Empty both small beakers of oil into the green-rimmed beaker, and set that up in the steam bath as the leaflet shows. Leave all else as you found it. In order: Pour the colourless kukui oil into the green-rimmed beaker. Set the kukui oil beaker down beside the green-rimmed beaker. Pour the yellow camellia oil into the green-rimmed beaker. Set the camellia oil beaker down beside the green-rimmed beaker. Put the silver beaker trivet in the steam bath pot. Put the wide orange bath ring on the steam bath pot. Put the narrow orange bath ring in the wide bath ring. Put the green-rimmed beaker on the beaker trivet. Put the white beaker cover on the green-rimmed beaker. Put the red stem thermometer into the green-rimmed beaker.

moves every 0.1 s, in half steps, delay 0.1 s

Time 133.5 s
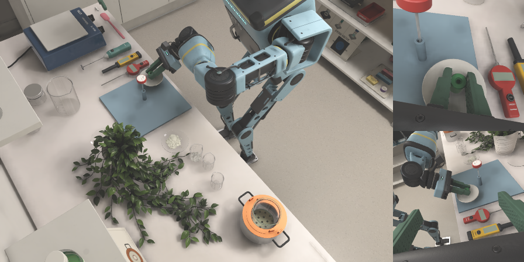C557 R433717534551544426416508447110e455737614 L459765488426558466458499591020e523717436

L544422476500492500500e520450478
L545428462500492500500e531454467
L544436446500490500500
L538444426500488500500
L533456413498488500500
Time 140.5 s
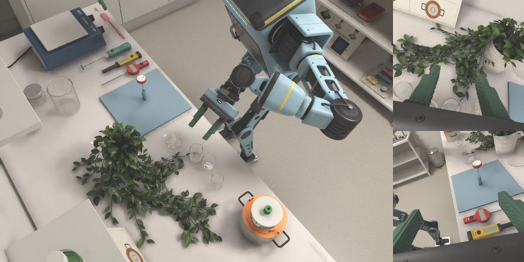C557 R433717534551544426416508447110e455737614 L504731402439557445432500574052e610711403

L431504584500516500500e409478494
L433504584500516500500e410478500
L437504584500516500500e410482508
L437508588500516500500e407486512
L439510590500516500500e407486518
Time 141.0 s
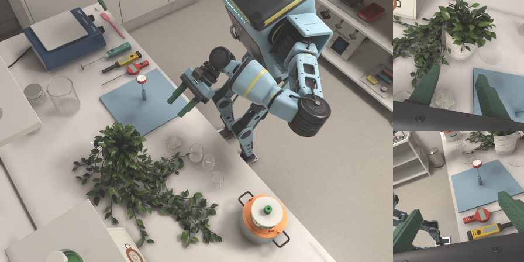C557 R433717534551544426416508447110e455737614 L485733425432557454444500583052e585706402

L441512589500516500500e412490522
L441510589500516500500e412492528
L444512591500516500500e414496531
L446514591500516500500e417498537
L447512589500516500500e421502541
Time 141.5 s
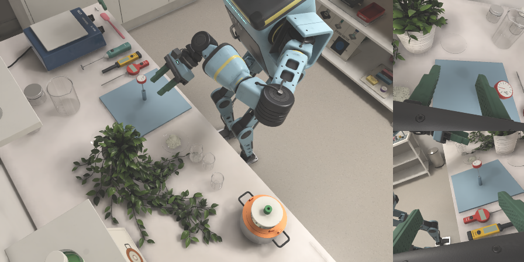C557 R433717534551544426416508447110e455737614 L469736450426558465457500590052e560704408

L451512584500516500500e431500540
L460510570500512500500
L469506555500510500500
L483502532
hold
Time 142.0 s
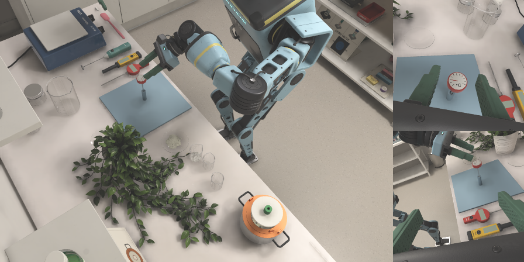C557 R433717534551544426416508447110e455737614 L457739469423558473468500595052e542704418

hold
hold
L494514497
L488528495
L483538493
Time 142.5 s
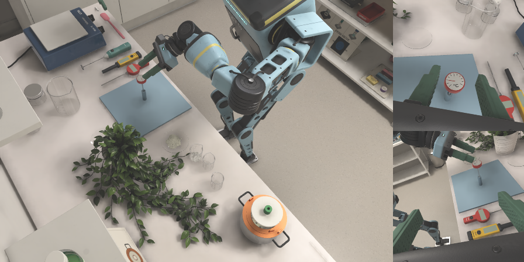C557 R433717534551544426416508447110e455737614 L456740469423558474468500595052e541705419

L483538493502502500500
L486536495
L488530495e496512502
L492522497
L494514499
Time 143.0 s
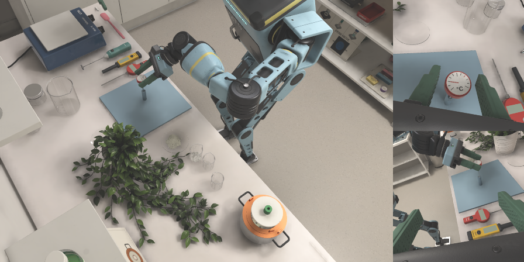C557 R433717534551544426416508447110e455737614 L452750467423558475469500595052e540710419

L498510500
hold
L500500500
hold
L500500500500500500460
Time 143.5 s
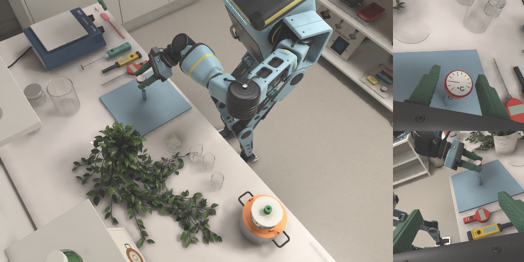C557 R433717534551544426416508447110e455737614 L451751467423558475469500595052e539711419

L500500500500500500460
L500500500500500500460
L500500500500500500464
L500496500
L500486500
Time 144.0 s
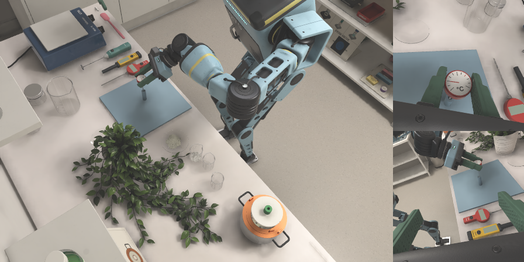C557 R433717534551544426416508447110e455737614 L451751467423558475469500595035e539711419

L500472500
L500458500
L500446500
L500438498e504460504
L502430496500498500500
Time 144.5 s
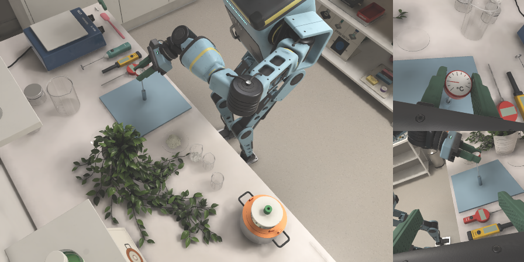C557 R433717534551544426416508447110e455737614 L451741467423558475469499595035e540707419

L511430487500496500500
L524434474500496500500
L538442455500492500500
L551450439500488500500e558474469
L560460431498486500500e565480466
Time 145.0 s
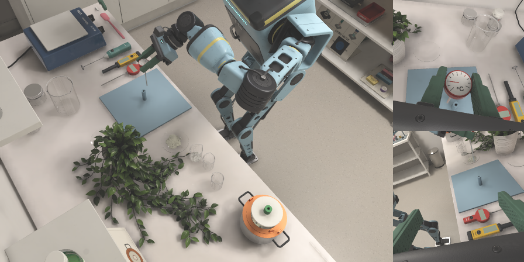C557 R433717534551544426416508447110e455737614 L458723460424558471464499593035e546698417

L566470424498486500500e575490463
L567478418500484500500
L567484418502484500500
L567488416500484498500
L567492414500484498500e586512475
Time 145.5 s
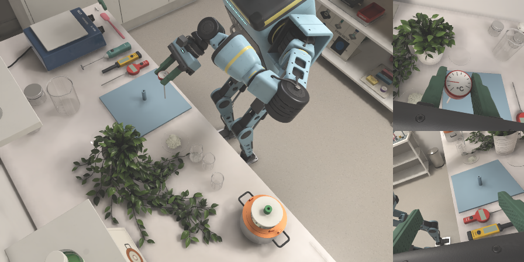C557 R433717534551544426416508447110e455737614 L477716439429558461451499587035e567696407

L567494416500484500500e589512480
L569492416500482500500
L569494416500482500500
L567494418500484500500
L567496416500484500500
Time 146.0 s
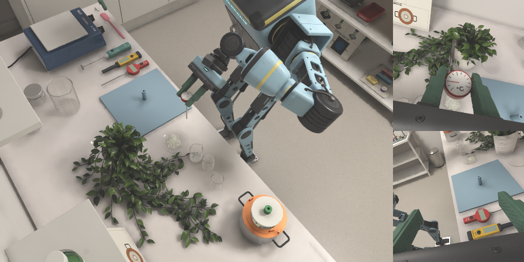C557 R433717534551544426416508447110e455737614 L496714416436558450438499579035e591701402

L569494416498484500500
L569494418498484498500
L569496416500484500500
L569498416500484500500
L569500416500484500500
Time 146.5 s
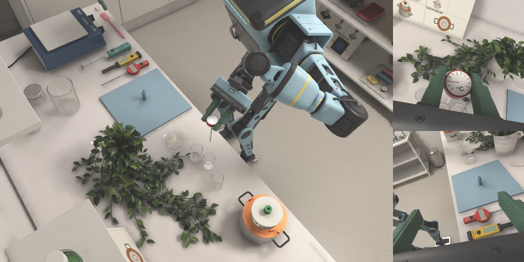C557 R433717534551544426416508447110e455737614 L515713393444558441427499569035e613709404

L569502414500484500500
L569502416500484500500
L569502416500484500500
L569504416500482500500e540522517
Re500504498 L569504416498482500500e534524517
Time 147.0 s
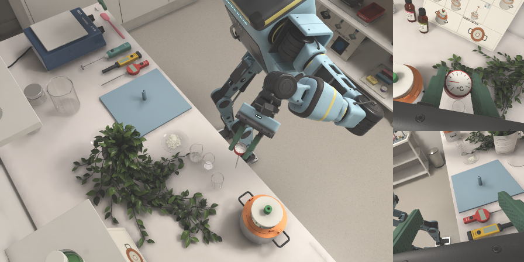C557 R433717534551544426416508447110e455737614 L535714370453558434418499557035e629715410

L569504418498484500500e529520516
Re503492506 L567502418500484500500e525514516
L564506424500486500500
L555502437498488500500
L544504450500490500500
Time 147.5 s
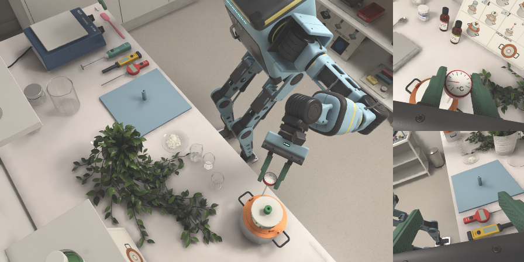C557 R433717534551544426416507447110e455737615 L554715349463558427411499545035e636720414

L524500472500494500500
hold
hold
hold
hold
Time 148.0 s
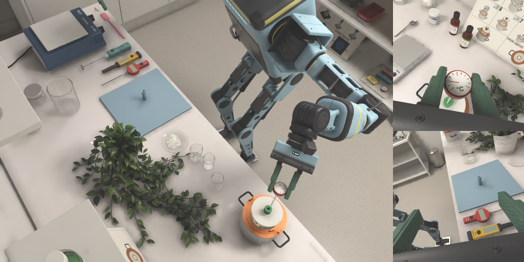C557 R433717534551544426416508447110e455737614 L558715344466558426409499541035e638720415

L498504500
L496506498500500502500
L496506496
L498508496498500502500
L498508498
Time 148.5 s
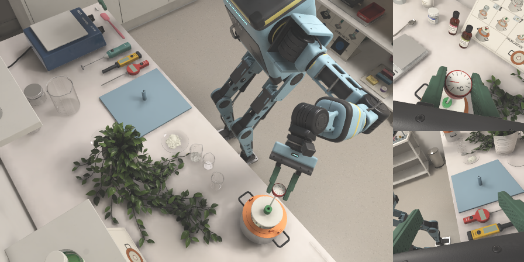C557 R433717534551544426416508447110e455737614 L558717343465558426409499541035e638720415

L500508498500500502500
L500510500
L500510500
L498510500
L498510500
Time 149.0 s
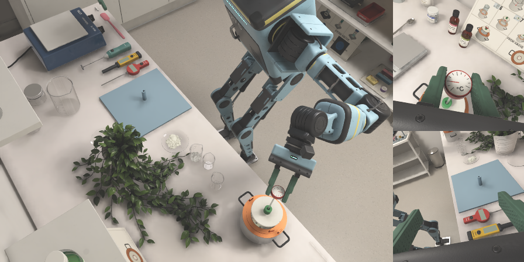C557 R433717534551544426416508447110e455737614 L557719343465557426409498541035e639721416

L500508500
L502506500
L502504500
L500502500
hold
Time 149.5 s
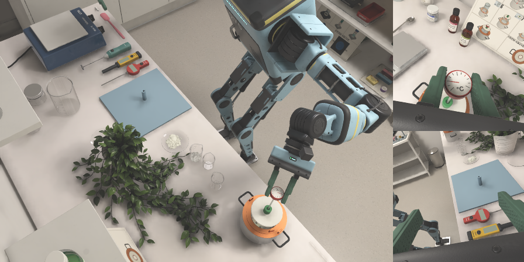C557 R433717534551544426416508447110e455737614 L557721343465557426409498542035e639721416

hold
L500514500
L500530500
L500542500
L500550500e513514511
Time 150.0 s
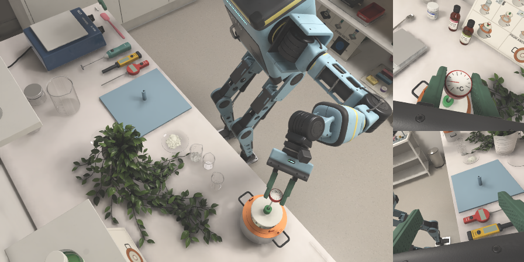C557 R433717534551544426416508447110e455737614 L557725343465557426409498541035e640721417

L500552500500502502500
L500550498
L500548500
L500548500
L500542500
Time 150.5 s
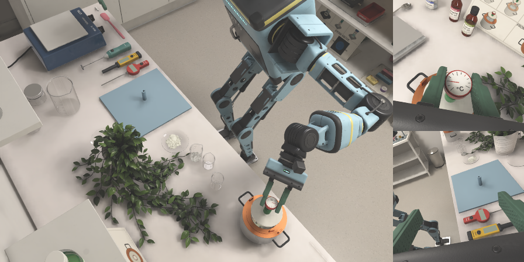C557 R433717534551544426416508447110e455737614 L557739343464557426409497542035e643724419

L500532500
L500522500
L500514500
L500508500
hold
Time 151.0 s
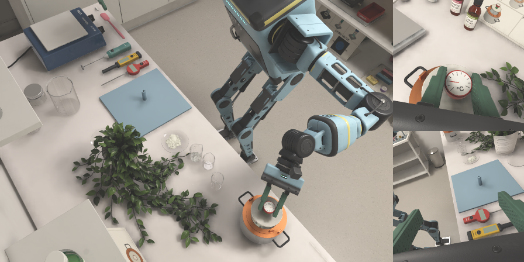C557 R433717534551544426416508447110e455737614 L557746343464556426409497542035e644724420

hold
L500500500500500500536
L500498502
L503490508
L507478513e504508506
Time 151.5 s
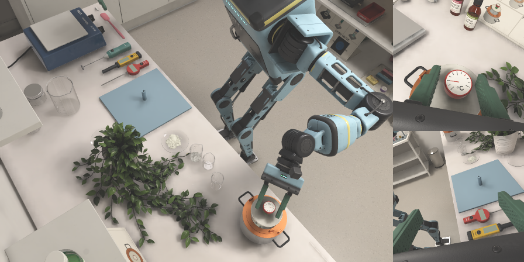C557 R433717534551544426416508447110e455737614 L557746343464556426409497542059e645724420

L512468523e507510507
L517460531
L522452540
L524444548
L525444554
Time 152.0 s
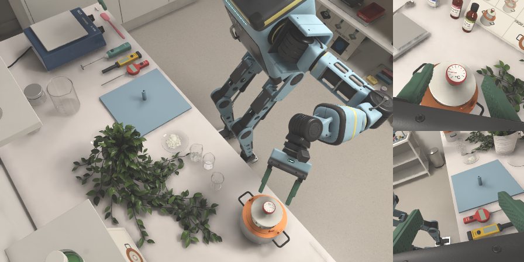C557 R433717534551544426416508447110e455737614 L562735351464556426409497542071e648726424

L525448554e513510515
L522454548e509510511
L519464536e509506509
L510482521500500498500e504502504
L503494506e498502498
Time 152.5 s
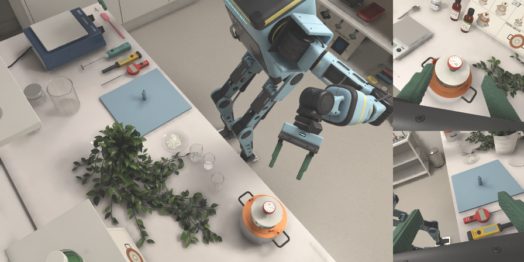C557 R433717534551544426416508447110e455737614 L567723364464556426409497542071e652727428

hold
hold
L500500500
hold
hold
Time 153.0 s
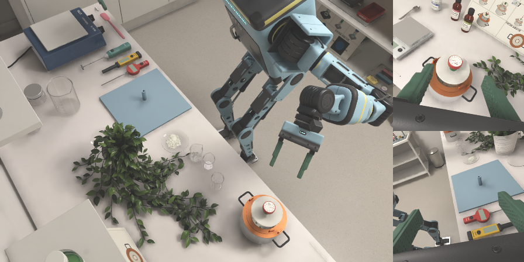C557 R433717534551544426416508447110e455737614 L567723364464556426409498542071e651728427

hold
hold
hold
hold
hold
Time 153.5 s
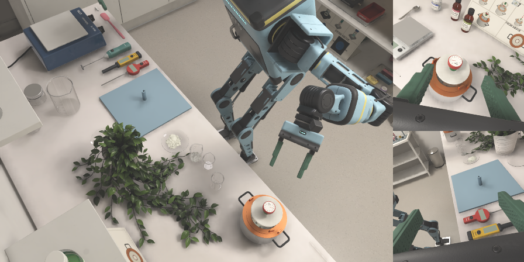C557 R433717534551544426416508447110e455737614 L567723364464556426409498542071e651728427

hold
hold
hold
hold
hold
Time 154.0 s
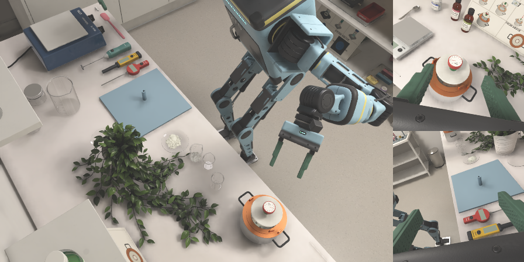C557 R433717534551544426416508447110e455737614 L567723364464556426409498542071e651728427

done
